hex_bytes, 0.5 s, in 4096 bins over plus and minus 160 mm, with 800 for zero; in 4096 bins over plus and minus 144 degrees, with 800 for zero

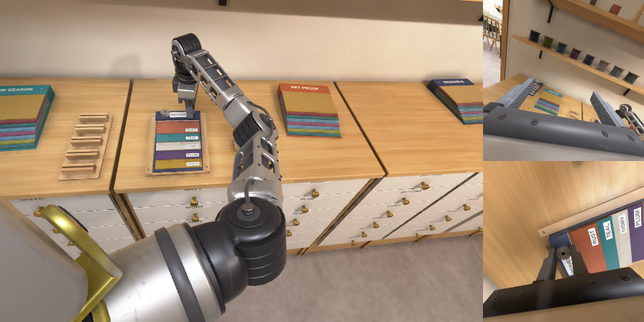R -101 562 630, 0 100 0, -1 0 -100, 26. L -524 171 131, -31 7 95, 94 -14 32, 110. Base. Camera 622, 9 78 62, 99 -11 0

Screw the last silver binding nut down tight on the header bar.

80080080080080096AFFF800800800800800800000800800800
